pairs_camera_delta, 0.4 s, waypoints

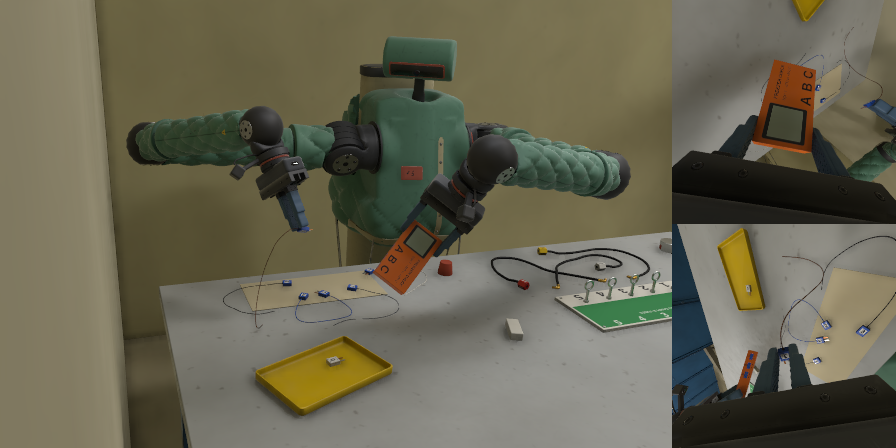R -75 -2 1232, 37 93 -8, -60 30 74, 15. L 168 26 1199, -52 67 53, -79 -62 2, 70. Camera 592, 4 -94 -34

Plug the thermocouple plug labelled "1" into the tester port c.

R: position x=+38 y=+26 z=+20 rotation rx=-26.4 ry=+5.5 rz=-6.9 grip=-15 | L: position x=-12 y=-8 z=+14 rotation rx=+30.6 ry=-0.8 rz=-6.8 grip=-10
